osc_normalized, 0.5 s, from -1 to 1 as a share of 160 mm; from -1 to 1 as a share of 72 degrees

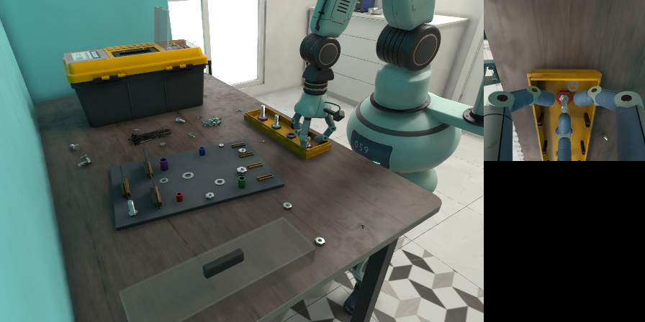R 251 -48 22, 0 -1 -100, 86 -51 0, 30, tips 0 -23 132, 19 11 132, -20 12 132. Base. Camera 835 505 453, -46 -71 -53, -83 55 -1

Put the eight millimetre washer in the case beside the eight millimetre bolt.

[0.020, 0.003, 0.141, 0.001, 0.001, -0.014, 0.53, 0.000, -0.009, 0.004, 0.009, 0.002, 0.005, 0.000, 0.000, 0.000, 0.000, 0.000, 0.000]
